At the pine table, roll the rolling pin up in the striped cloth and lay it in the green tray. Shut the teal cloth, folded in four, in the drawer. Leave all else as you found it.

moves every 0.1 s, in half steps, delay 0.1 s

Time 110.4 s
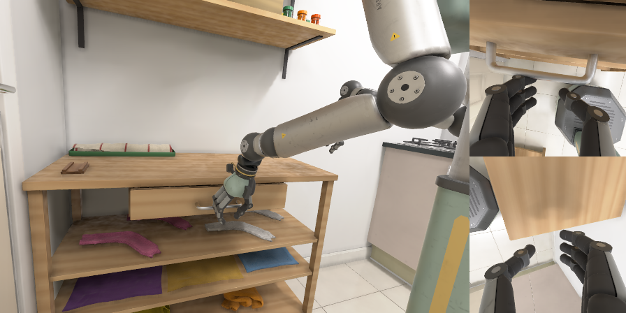C511 R599529494490594533466466588040t500470645i523528646m500528646r477528646e675495429 L501579417477595522590512541036t500528645i523474647m500474647r477474647e564491337

L489496528i500498501
L489496528
L490496530
L490496530
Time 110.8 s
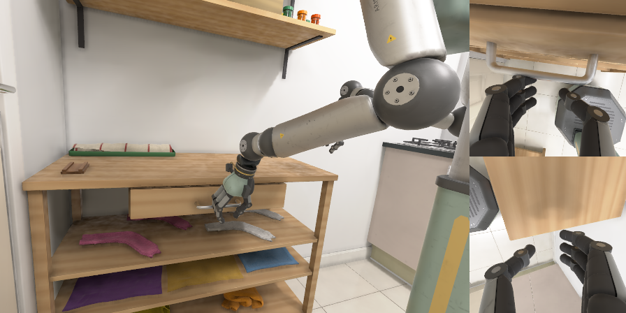C511 R599529494490594533466466588040t500470645i523528646m500528646r477528646e675495429 L500579418477595522590512541036t500528645i523474646m500474647r477474647e563491338

L490496530
L490496530
L490496530
L489496528
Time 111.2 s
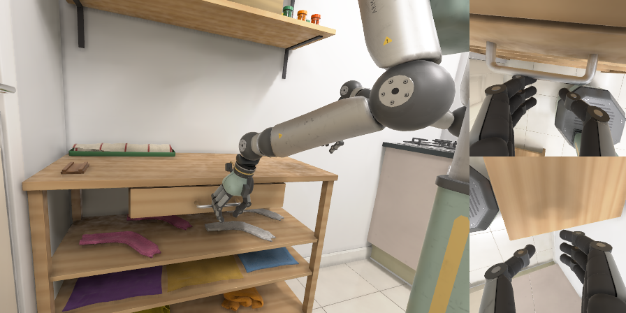C511 R599529494490594533466466588040t500470645i523528646m500528646r477528646e675495429 L500579419477595522590512541036t500528645i523474646m500474647r477474647e562492339

L489496531
L489496531
L489496531i500498502
hold
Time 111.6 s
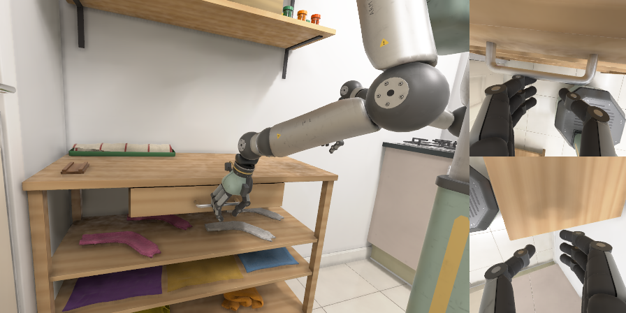C511 R599529494490594533466466588040t500470645i523528646m500528646r477528646e675495429 L499579421477595522590512542036t500528645i523474646m500474647r477474647e562492340

L489496531
L486496535
L499502503500500500500
hold
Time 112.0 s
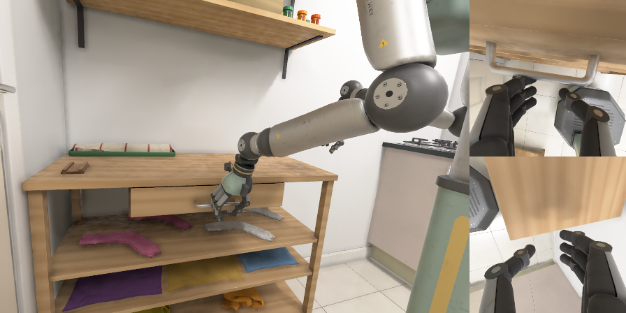C511 R599529494490594533466466588040t500470645i523528646m500528646r477528646e675495429 L499580421477595522590512542036t500528645i523474647m500474647r477474647e561492341

hold
Li500499500
L498496504
Li500499499
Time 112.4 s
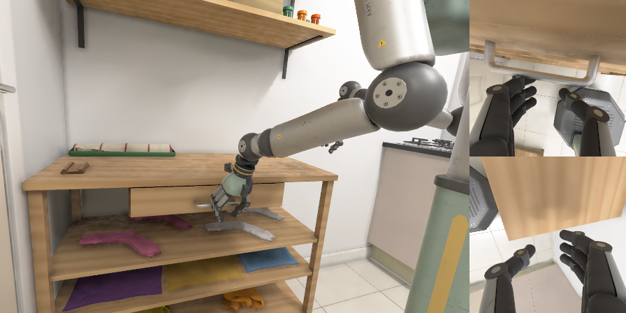C511 R599529495490594532466466588040t500470645i523528646m500528646r477528646e675495429 L499580421477595522589512543036t500528645i523473648m500474647r477474647e562492340

hold
L501496497i500499499
L506496484
L513488468i500499500
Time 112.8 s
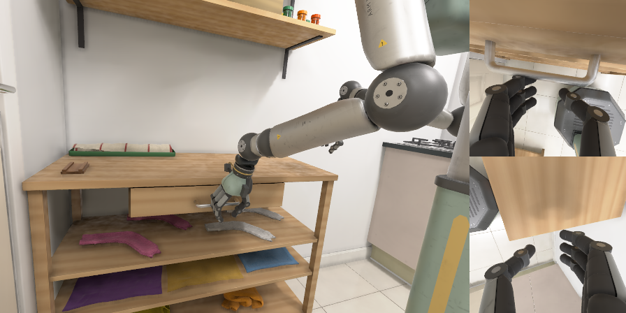C511 R599529495490594532466466588040t500470645i523528646m500528646r477528646e675495429 L499580420477595522590512542036t500528645i523474647m500474647r477474647e562492340

L519476455
L519462452i500501500
L518450453
L515448460e527474464
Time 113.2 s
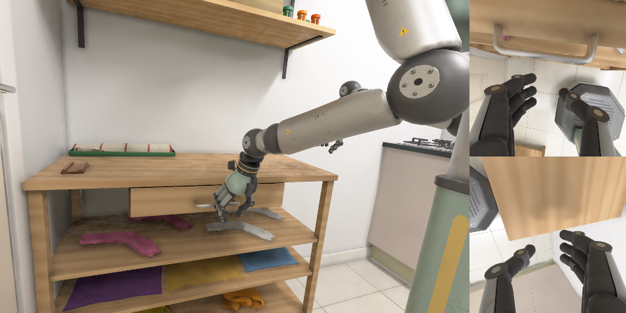C511 R599529495490594532466466588040t500470645i523528646m500528646r477528646e675495429 L502575413477595522590512542036t500528645i523473647m500474647r477474647e568488334

L511460472
L505476485
L501490494
hold
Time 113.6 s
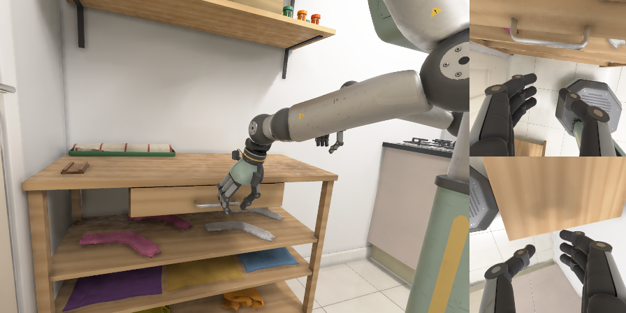C511 R599529495490594532466466588040t500470645i523528646m500528646r477528646e675495429 L504567406477595522590512542036t500528645i523474647m500474647r477474647e572484328

hold
L502500499
hold
hold
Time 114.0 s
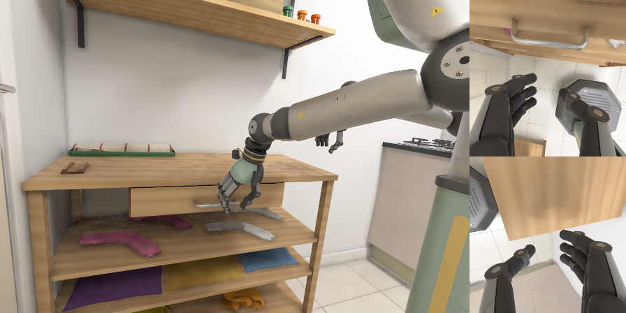C511 R599529495490594532466466588040t500470645i523528646m500528646r477528646e675495429 L504566406477595522590512542036t500528645i523474647m500474647r477474647e573484328

hold
hold
hold
hold
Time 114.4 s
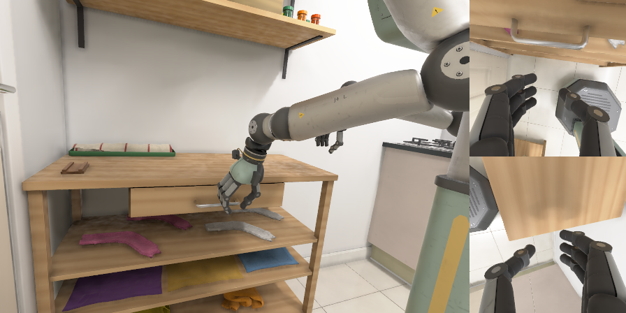C511 R599529495490594532466466588040t500470645i523528646m500528646r477528646e675495429 L504566406477595522590512542036t500528645i523474647m500474647r477474647e573484328

done
